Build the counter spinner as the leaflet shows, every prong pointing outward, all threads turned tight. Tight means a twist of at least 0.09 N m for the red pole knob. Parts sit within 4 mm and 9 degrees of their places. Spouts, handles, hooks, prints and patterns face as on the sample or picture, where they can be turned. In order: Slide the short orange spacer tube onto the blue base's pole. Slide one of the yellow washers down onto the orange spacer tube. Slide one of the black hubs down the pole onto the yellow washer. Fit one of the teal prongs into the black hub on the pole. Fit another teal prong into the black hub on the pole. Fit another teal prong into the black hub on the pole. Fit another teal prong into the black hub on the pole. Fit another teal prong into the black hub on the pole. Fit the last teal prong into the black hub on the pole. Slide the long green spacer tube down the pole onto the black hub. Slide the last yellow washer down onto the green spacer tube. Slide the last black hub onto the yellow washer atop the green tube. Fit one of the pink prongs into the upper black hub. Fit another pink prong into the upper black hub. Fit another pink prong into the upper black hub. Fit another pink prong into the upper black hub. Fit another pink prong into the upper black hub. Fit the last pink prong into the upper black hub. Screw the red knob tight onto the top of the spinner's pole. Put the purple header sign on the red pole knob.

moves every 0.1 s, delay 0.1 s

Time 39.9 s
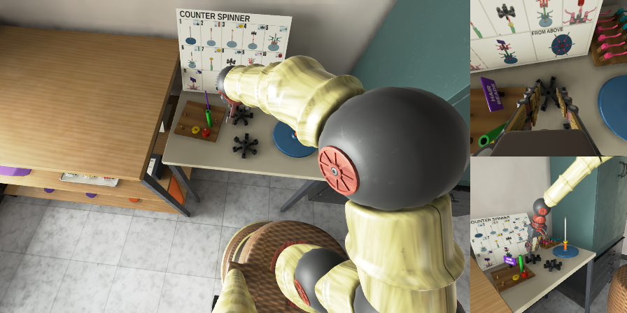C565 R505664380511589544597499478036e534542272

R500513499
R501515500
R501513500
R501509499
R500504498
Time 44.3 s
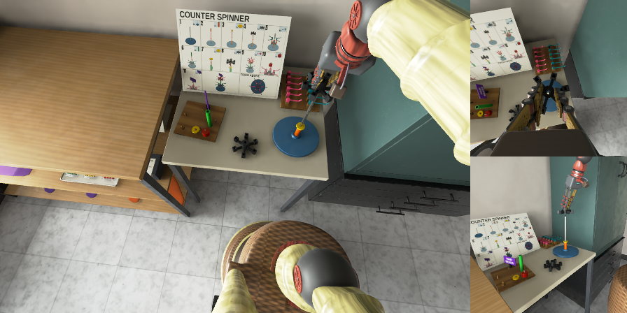C565 R559606357512590543597499474024e549529224

hold
hold
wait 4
R501499499
R501500499
R501502499
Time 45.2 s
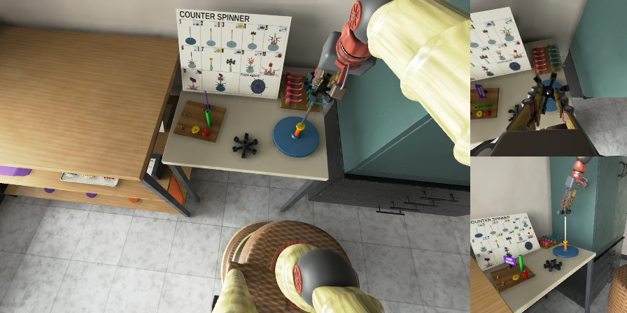C565 R559606356512590543597499474024e549529223

R501504499
R501506498
R501507498
R501507499
R501507499
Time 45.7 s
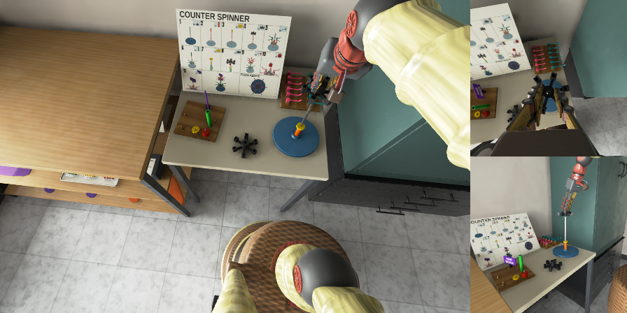C565 R559610356512590543597499474024e549529224

R500509499
R500512499
R501517498
R501523498
R501528499
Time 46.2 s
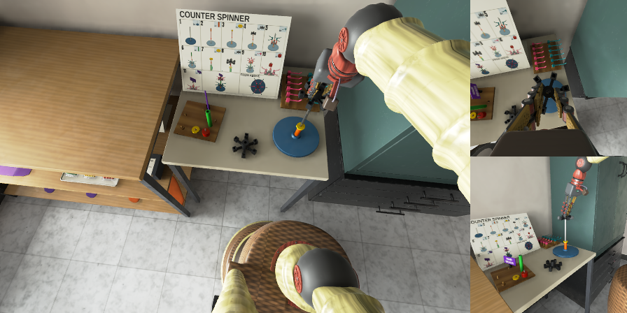C565 R559617356512590543597499474024e549529225

R500533499
R500535499
R501536499
R501536498
R501535498
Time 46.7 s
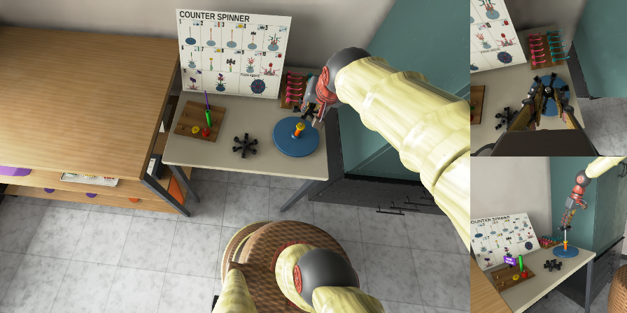C565 R559635356512590543597499474024e549531231

R501532499
R500527499
R500519499
R501512498
R501506498e501504504
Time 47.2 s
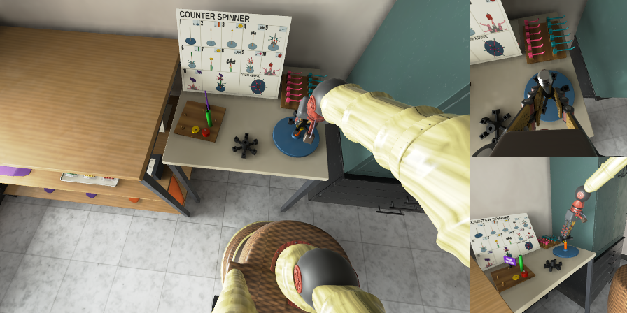C565 R559652356512590543597499474024e549533239

Re500504501
R500499499
hold
hold
R501499499
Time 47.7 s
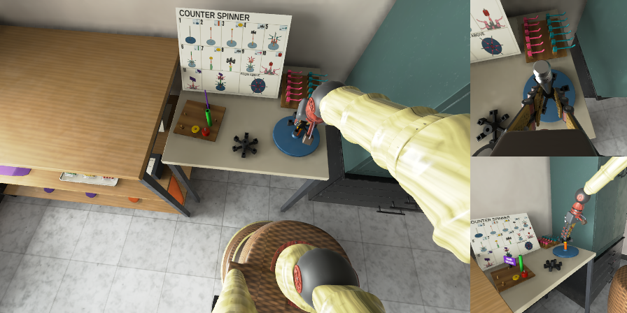C565 R559653356512590543597499474024e549533239

hold
hold
R501499499500500500512
hold
hold
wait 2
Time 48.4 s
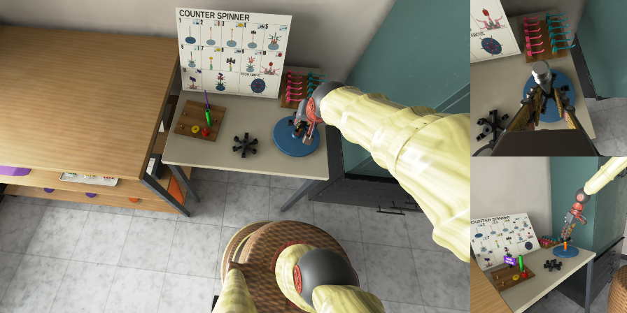C565 R559653356512590543597499474031e549533239

hold
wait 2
R500497499
R500494498
R501487496
R501481492500499500500
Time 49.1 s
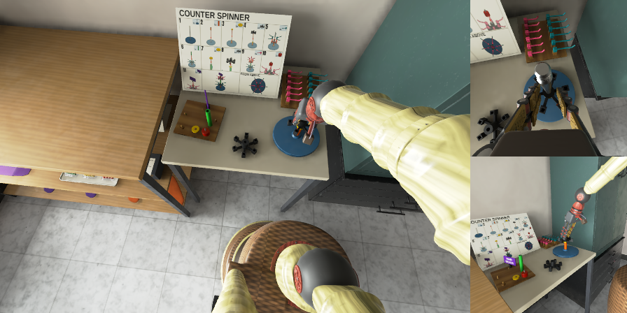C565 R559652356512590543597499474037e549533239

R501479482499495501500
R502482471499490501483
R504485466498486500500
R504488466497483500500
R505491468496482500500
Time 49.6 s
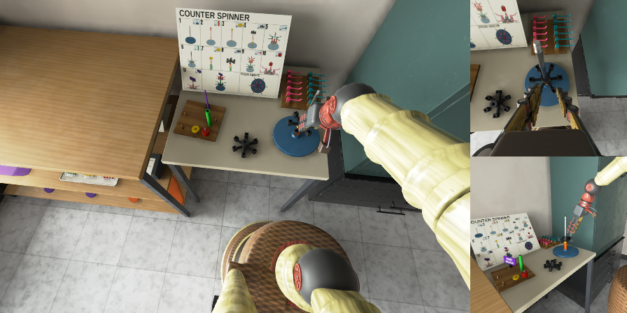C565 R560643344505590542600499490037e548532224

R507492472497483500500
R511492480497484500500
R515493490497485500500
R516496506497485499500
R514500520497484499500
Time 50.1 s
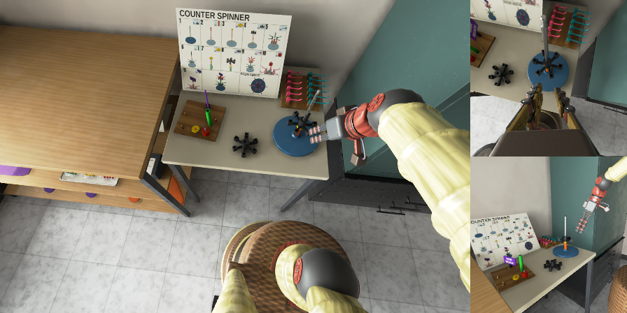C565 R565639334492592538598500521024e543532216

R512502529497483499500
R512502532497482499500
R510501531498482499500
R509502531498482499500
R508503531499482498500
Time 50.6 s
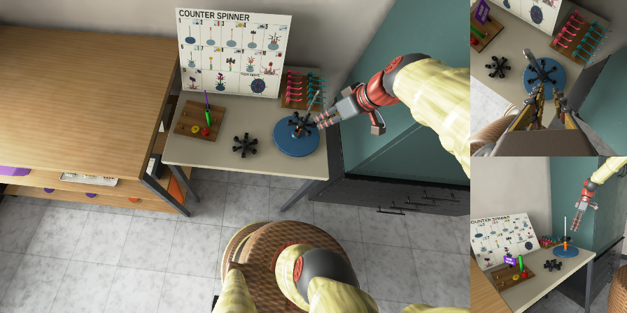C565 R570640350482594528586501551020e550530239

R508504532499482498500
R507504531499482498500
R507504531499482498500
R506505531499483498500
R506507531499483498500
